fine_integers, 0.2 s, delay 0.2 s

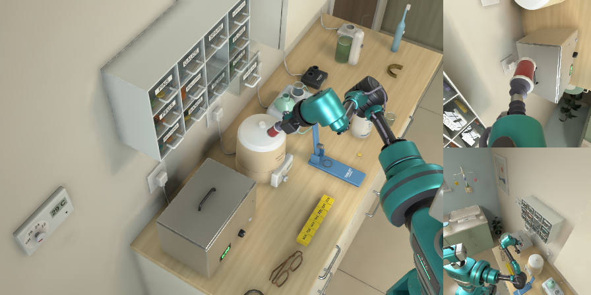R 324 -424 402, 48 -43 -77, -57 51 -64, 0. Camera 636 453 1466, -11 -62 -78, -98 21 -3
32373,-42382,40152,-11165,24734,-9001,0

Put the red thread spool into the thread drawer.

32386,-41101,50244,-10806,24156,-10040,0
